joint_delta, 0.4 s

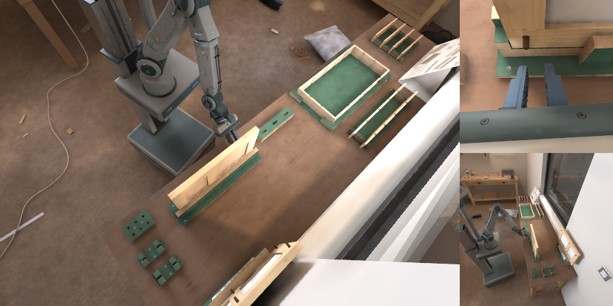R joints -28 28 -33 137 -9 -25 23, 548 -39 72, 68 -14 -72, -16 -99 4, 19. Torso joints 471. Base. Camera 755 -457 1041, -19 34 -92, 81 59 5

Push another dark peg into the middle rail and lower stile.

R593470498505316537418500 B500500500
